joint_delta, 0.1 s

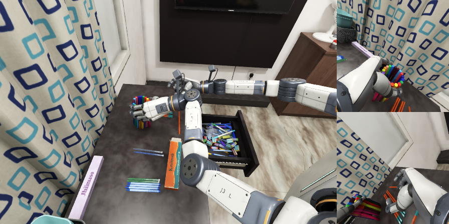R joints 61 35 -77 62 -6 10 159, 648 -70 107, 26 94 -24, 96 -28 -5, 37, tips 15 11 113, 15 83 114, 7 43 75, -10 40 66, -21 39 60. L joints 53 -1 -52 61 -32 -94 152, 644 109 129, 88 9 -47, 8 -100 -5, 62, tips 15 -8 124, 21 -82 125, 4 -86 125, -13 -86 122, -28 -81 109. Torso joints 480. Camera 198 362 591, 52 -48 -71, -66 -75 3

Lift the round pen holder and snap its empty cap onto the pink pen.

R500500500500500500500499t500500500i500500500m500500500r500500500l500500500 L504495513493517501486485t500478498i500511499m500508499r500504500l500500500
